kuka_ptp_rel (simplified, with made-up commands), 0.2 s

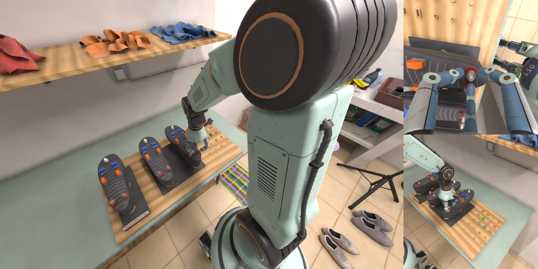R joints 8 6 125 1 42 -168, 357 -50 184, 0 0 -100, -93 36 0, 30, tips 0 -23 146, 20 12 146, -20 12 147. Torso joints 285. Base. Camera 35 163 714, 53 -40 -75, -60 -80 0

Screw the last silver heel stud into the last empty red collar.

PTP_REL {A1 -0.17, A2 0.28, A3 0.31, A4 -0.03, A5 -0.60, A6 0.18}
GRIP(21.5)
